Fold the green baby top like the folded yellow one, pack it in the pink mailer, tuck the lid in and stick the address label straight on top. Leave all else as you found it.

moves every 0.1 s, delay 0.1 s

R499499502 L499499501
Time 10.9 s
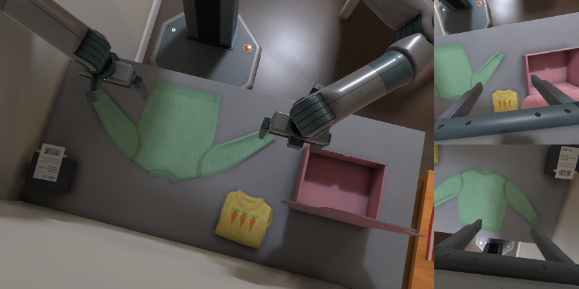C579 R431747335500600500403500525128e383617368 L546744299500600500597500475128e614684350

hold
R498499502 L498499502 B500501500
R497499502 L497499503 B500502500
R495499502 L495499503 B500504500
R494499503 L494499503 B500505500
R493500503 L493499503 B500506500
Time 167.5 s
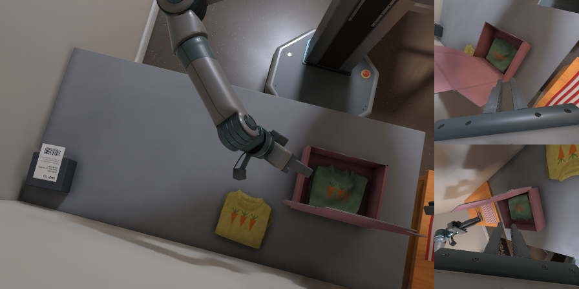C579 R557737278571566477458567561023e478694374 L646757254442581503572550548023e749670300

R504465473541530472500 L508490481538468512500
R504467472542528472500e514495474 L506490481540469511500e492517494
R505472472544526473500 L502491481541471510500
R505478473542524475500 L498492480541474509500
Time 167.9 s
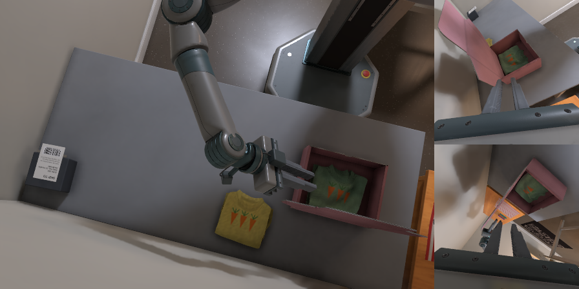C579 R558726268583552478502535594023e481693367 L649754247429569513541526588023e750677301

R505488476531517482500 L493494479529484508500
R505494478 L489497479516493508500
R505500480 L484499478505500509500
R505503483 L482501478501502509500
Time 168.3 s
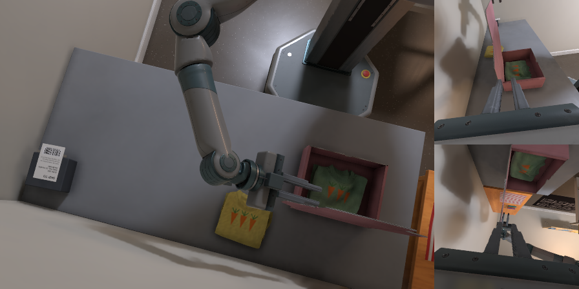C579 R560722260588543479524499597023e486692359 L647752240420556520523499597023e743683297

R504504488 L485501485
L491500492
L497499499
hold
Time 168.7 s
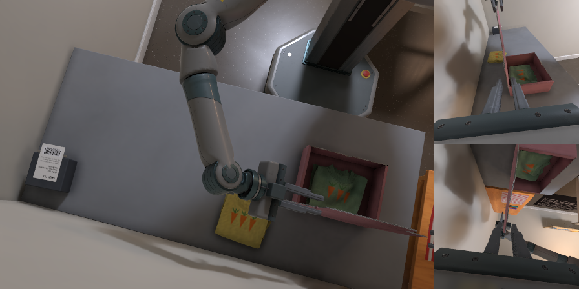C579 R561723255588542479524499597023e489693355 L642753234416551522525499597023e734689293

hold
hold
hold
hold
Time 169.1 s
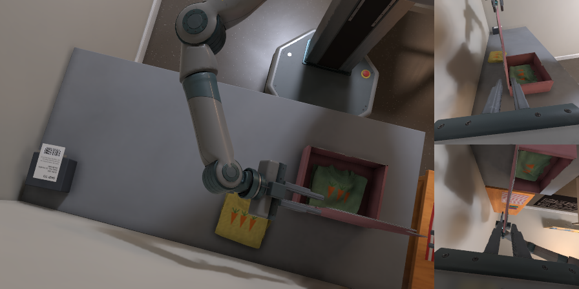C579 R561723255588542479524500597023e489693355 L643753234416551521525500597023e734689293

R500499500 L499500501
hold
hold
hold
R506502500 L492503504
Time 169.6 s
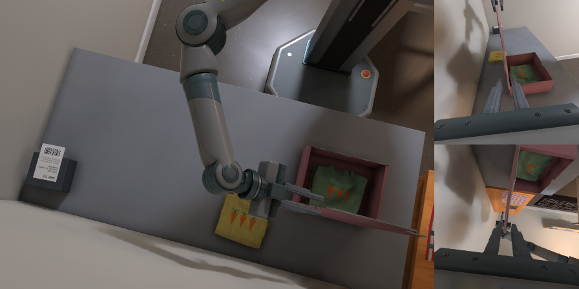C579 R561723255588542479524500597023e490693355 L642753234416551521525500597023e734689293

R513505499 L485508506
R519507498 L478512508
R520508497 L476513508e484508495
R520508497 L476513508e484508495
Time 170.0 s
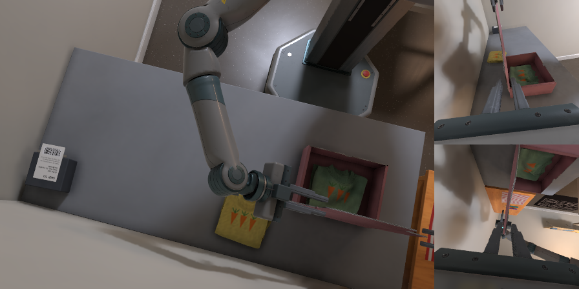C579 R565725254588542479524500597023e491694354 L638756236416551521525500597023e732691292

R519508497 L477512508e484508495
R514505499 L484509506e487507496
L491504504
hold
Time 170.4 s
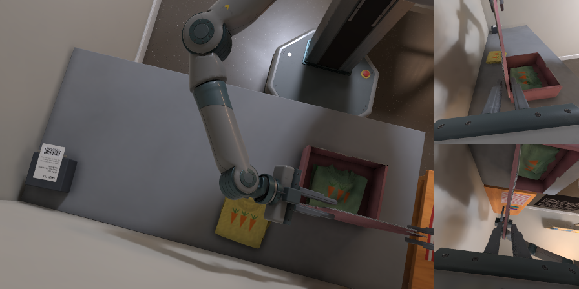C579 R571728253588542479524500597023e493696351 L630760237416551521525500597023e728693291

R501499501500500500495 L500498502500500501495
R500499501
hold
hold
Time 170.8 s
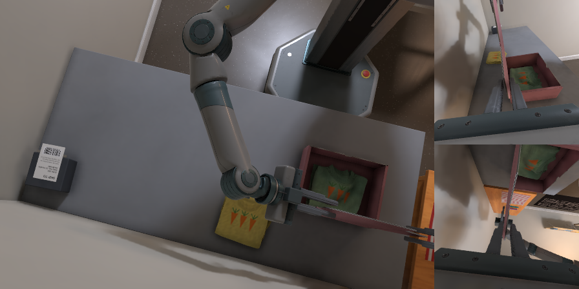C579 R571728253588542479524500597018e493696351 L630760238416550521525500597018e728693291

hold
R500499502500500500494 L500499501500500499495
hold
hold
hold
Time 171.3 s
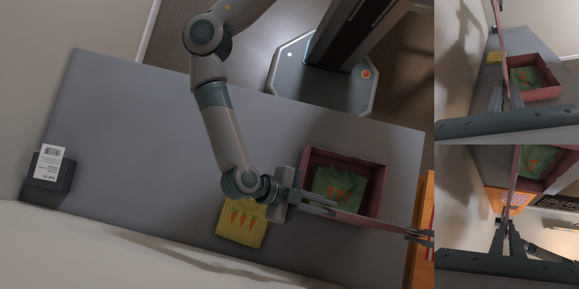C579 R571728253588542479524499597012e493696351 L630760238416550521525500597013e728693291

R500499501500500500496 L500499502499500500496
hold
hold
hold
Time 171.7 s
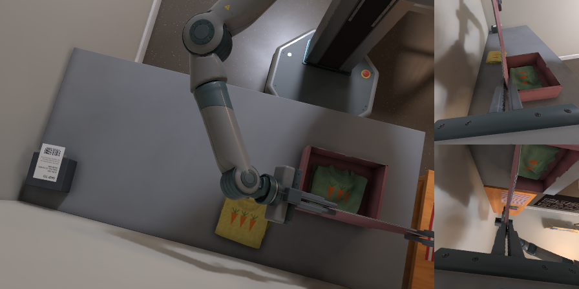C579 R571728253588542479524499597006e493696351 L630760238416551521525500597008e728693291

hold
hold
R501498502
hold
hold
R500499502
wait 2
R501499505492500502500
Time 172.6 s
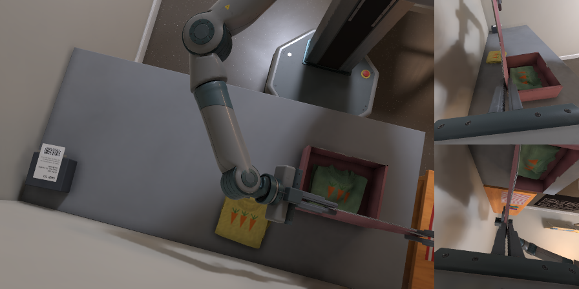C579 R571728253588542479524499597006e493696351 L630760238416551521525500597008e728693291

R502500508484500504500e490504514
R502500511478500505500
R502500511477500505500
R502501511477500505500
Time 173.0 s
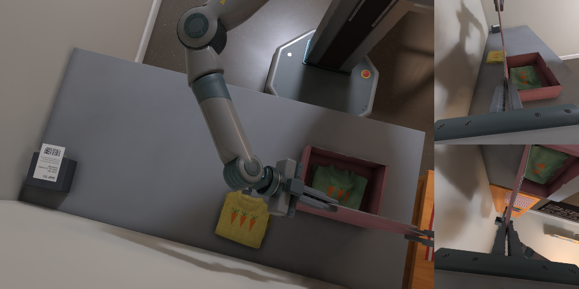C579 R572728255586542472523517596007e490697356 L630760238416551521525500597008e728693291

R502502510477500506500
R502503509477500506500
R502504509476500506500
R502506509476500506500
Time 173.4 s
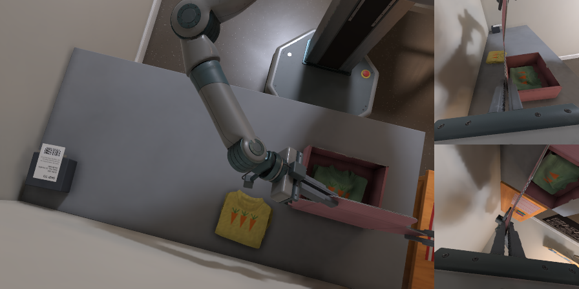C579 R572728258584538461521543588008e486701364 L630760238416551521525500597008e728693291

R501507509476500506500
R501509508477500506500e498520519
R501510507477500506500e499521519
R501511506477500506500
